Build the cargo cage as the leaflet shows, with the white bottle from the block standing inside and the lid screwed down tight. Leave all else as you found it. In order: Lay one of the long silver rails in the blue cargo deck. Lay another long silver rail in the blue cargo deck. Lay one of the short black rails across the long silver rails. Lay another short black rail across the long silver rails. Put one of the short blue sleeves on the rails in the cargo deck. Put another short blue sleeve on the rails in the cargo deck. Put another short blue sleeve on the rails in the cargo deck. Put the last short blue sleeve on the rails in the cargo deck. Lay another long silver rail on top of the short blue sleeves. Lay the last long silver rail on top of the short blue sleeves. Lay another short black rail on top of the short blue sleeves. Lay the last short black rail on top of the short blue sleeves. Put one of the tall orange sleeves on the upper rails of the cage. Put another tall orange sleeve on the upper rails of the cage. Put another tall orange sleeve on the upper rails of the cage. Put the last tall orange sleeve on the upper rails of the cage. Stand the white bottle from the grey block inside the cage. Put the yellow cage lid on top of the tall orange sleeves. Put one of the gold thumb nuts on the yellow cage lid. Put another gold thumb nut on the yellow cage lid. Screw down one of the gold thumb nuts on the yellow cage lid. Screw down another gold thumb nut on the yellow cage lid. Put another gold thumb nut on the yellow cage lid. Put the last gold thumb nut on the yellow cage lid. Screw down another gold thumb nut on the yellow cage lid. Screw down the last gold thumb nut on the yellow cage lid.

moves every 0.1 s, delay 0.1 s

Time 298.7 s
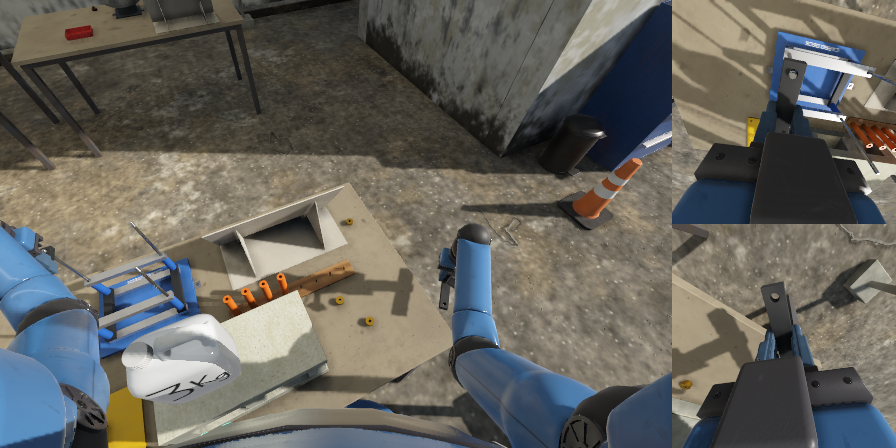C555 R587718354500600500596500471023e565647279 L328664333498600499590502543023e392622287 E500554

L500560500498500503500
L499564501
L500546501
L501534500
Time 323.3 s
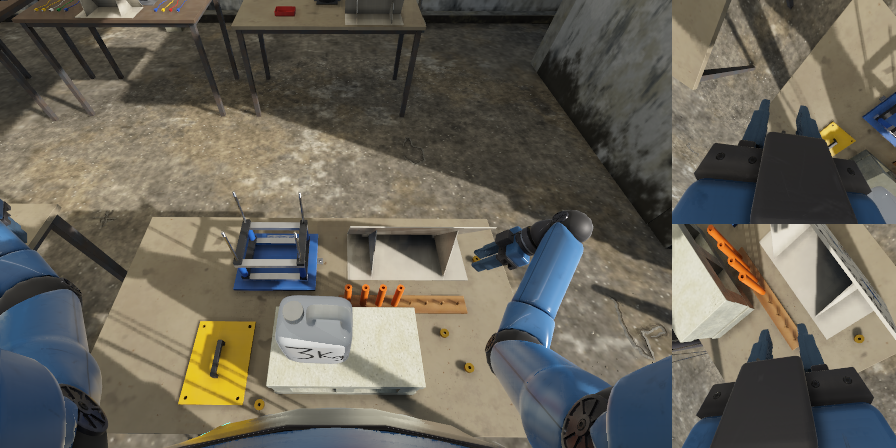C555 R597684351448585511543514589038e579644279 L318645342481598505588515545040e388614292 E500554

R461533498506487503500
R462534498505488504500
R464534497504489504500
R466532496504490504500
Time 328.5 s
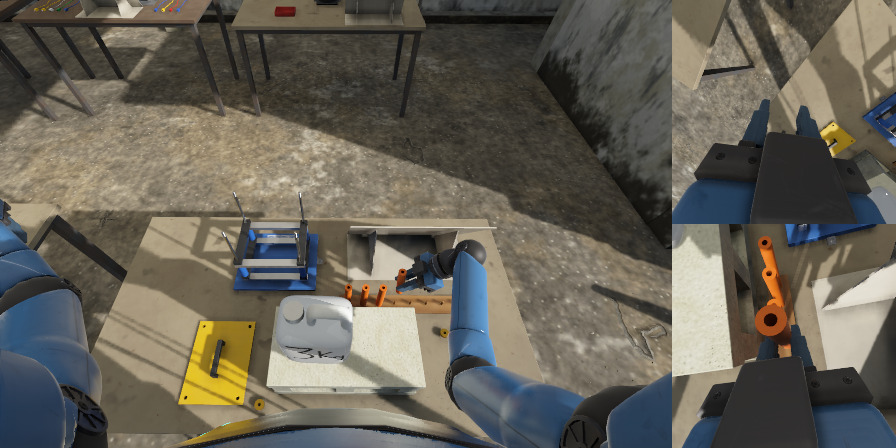C555 R547708347437578500500501600021e563650271 L318645342481598505588515545040e388614292 E500554

R474460516498496499500
R465463512498495502500
R461466509498495504500
R458468507497496505500
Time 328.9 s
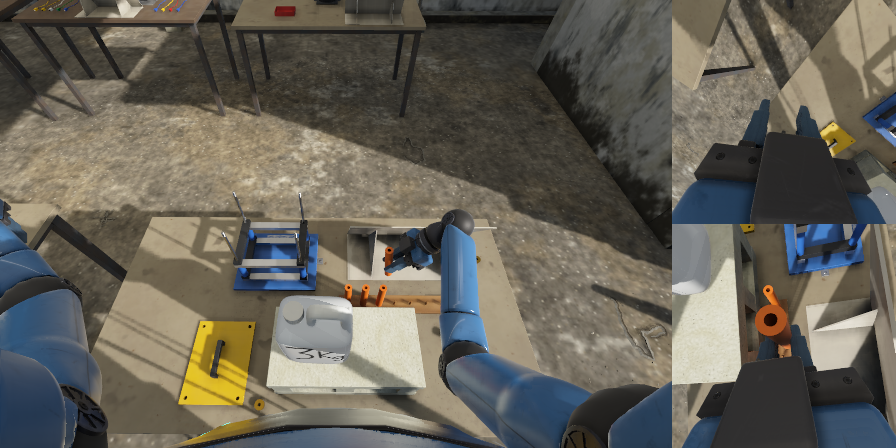C555 R535691353438578494494503600021e560648276 L318645342481598505588515545040e388614292 E500554

R457470507497497505500
R457472507498498503500
R456474507497499499500
R455476506496500496500
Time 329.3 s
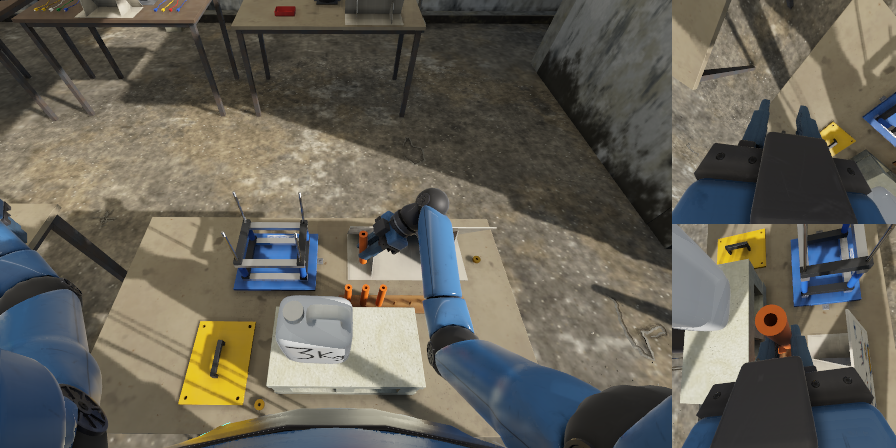C555 R516679356435575488490507599021e556646283 L318645342481598505588515545040e388614292 E500554

R455477504497501495500
R455478504499502495500
R456479507502502498500
R458480510504503501500
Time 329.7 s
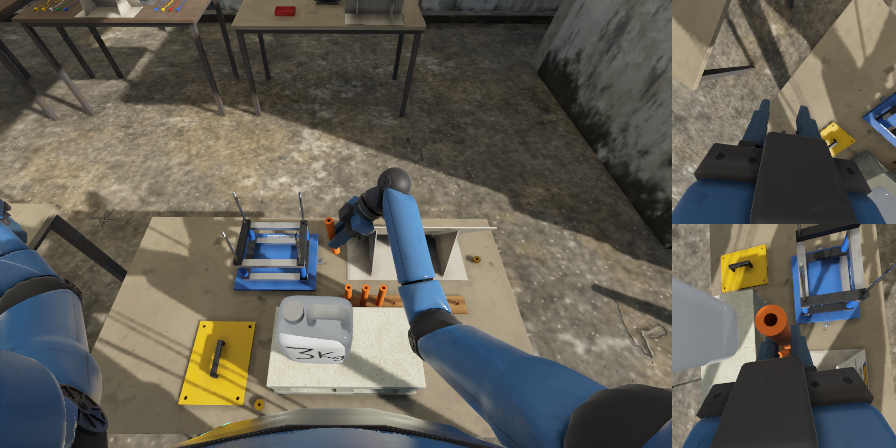C555 R496669358441579487492511599021e547642289 L318645342481598505588515545040e388614292 E500554

R463481512505504503500
R468482512504504503500
R473484510504504503500
R477486508504503503500
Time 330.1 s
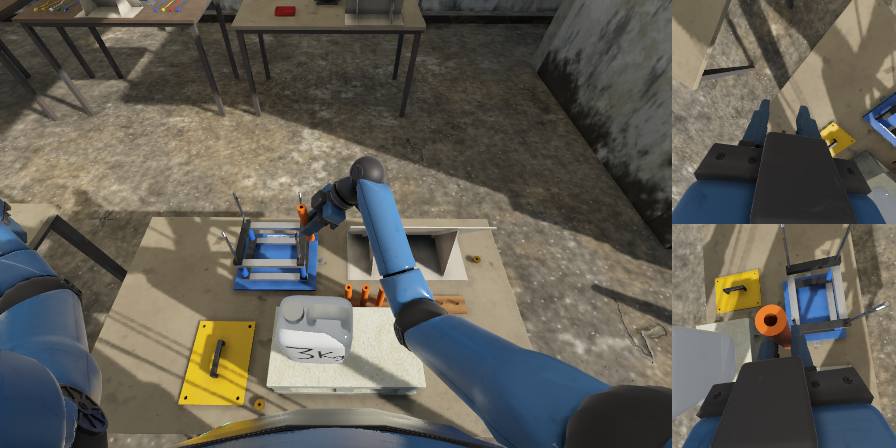C555 R480661363438578495497505600021e540639293 L318645342481598505588515545040e388614292 E500554

R481489506503502503500
R486492505502502502500
R491494503501501502500
R496496501
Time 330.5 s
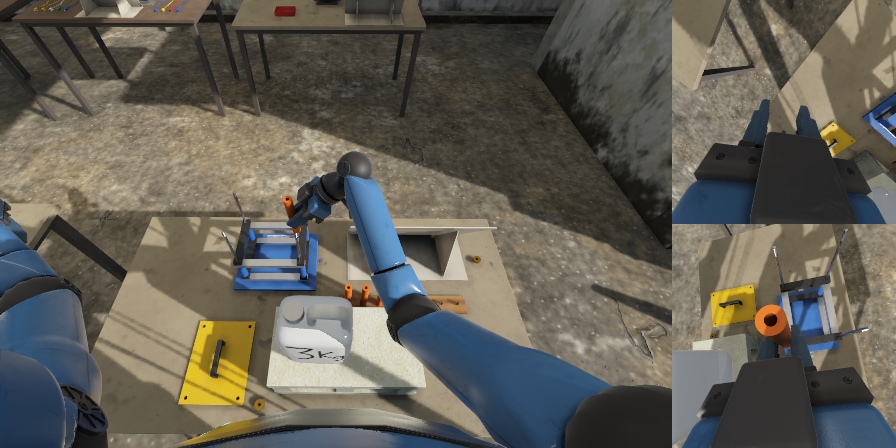C555 R472657366435576500500500600021e537637295 L318645342481598505588515545040e388614292 E500554

R499498500
hold
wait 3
R501503499500501501500
R501506499
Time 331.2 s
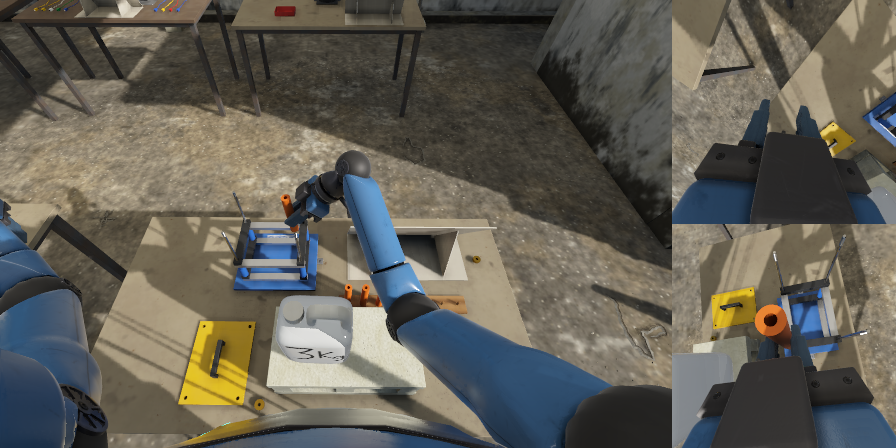C555 R472656366434575500500501600021e537637295 L318645342481598505588515545040e388614292 E500554

R501505499
R501502500
R501502500501500500500
hold
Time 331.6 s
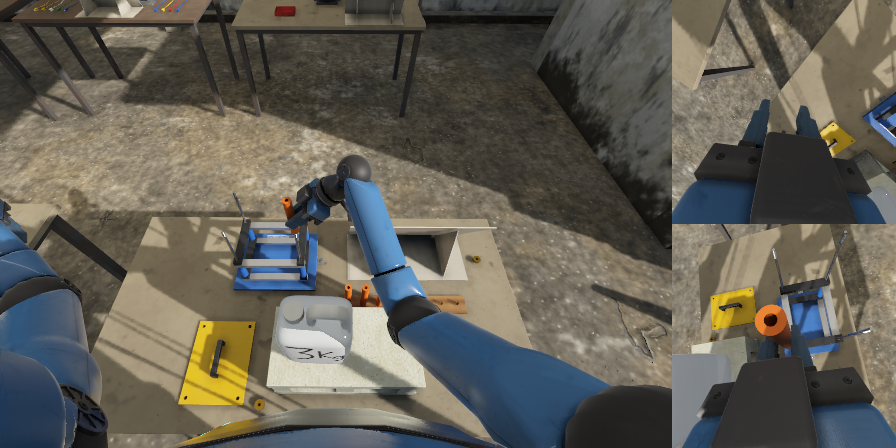C555 R472658366434575500501501600021e537638294 L318645342481598505588515545040e388614292 E500554

R500502499
R500503499
R500504499
R500504500
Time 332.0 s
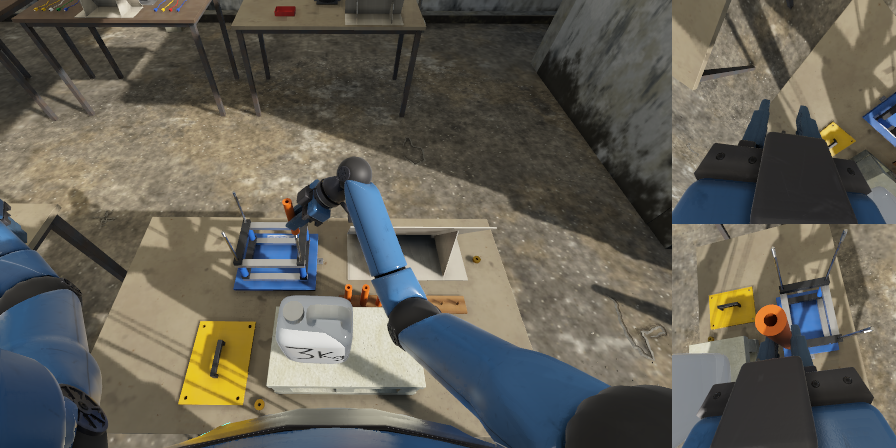C555 R472659366434575501501500600021e537638293 L318645342481598505588515545040e388614292 E500554

R500504500
R501504500
hold
R500501500
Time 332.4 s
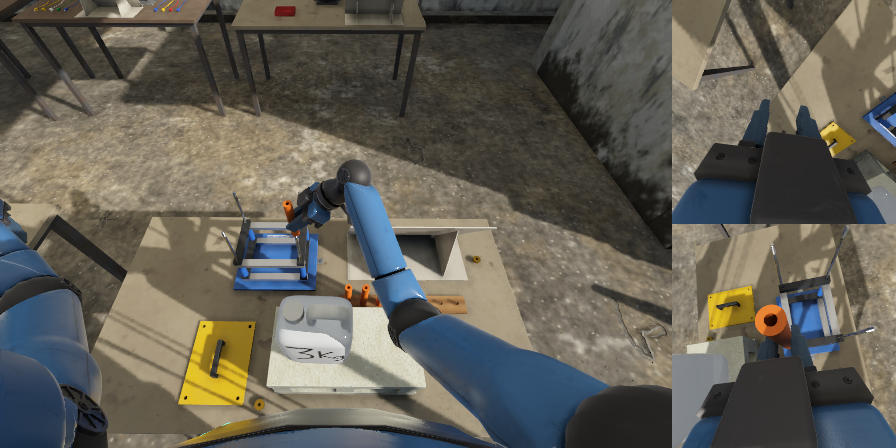C555 R472661366433575501501500600021e538639293 L318645342481598505588515545040e388614292 E500554

hold
hold
R501504499
R501511499
